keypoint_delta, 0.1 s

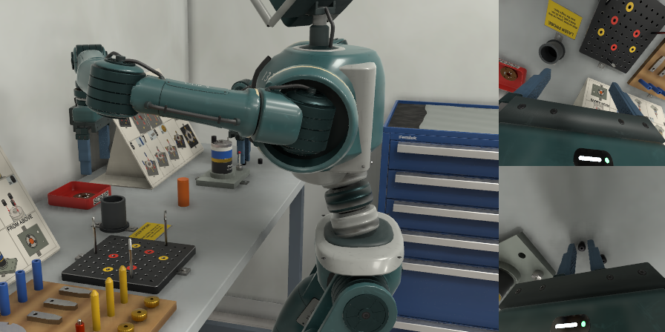R -14 550 1961, 0 100 0, 45 0 89, 22. L -318 383 1343, 0 100 0, -10 0 -99, 110. Base. Camera 570, 0 28 96, 100 -1 0

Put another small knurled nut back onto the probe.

R500500500500501499500501499 L500500500
